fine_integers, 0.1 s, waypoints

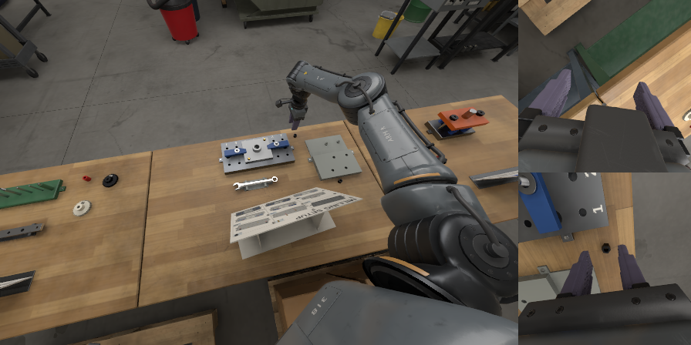R 559 -580 103, 0 0 -100, 87 -50 0, 39. L 316 477 122, 27 22 -94, 91 28 32, 94. Base. Head -41 63. Camera 208 -41 778, 34 -30 -89, -66 -75 0
55950,-57966,10348,27203,15703,60,3866,31568,47662,12153,17619,24382,5176,9400,0,0,0,-7218,10994

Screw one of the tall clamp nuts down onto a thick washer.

55830,-58169,10422,27205,15685,45,3866,31426,47422,12071,17751,24353,5067,9400,-1157,-2180,-3,-7198,10995
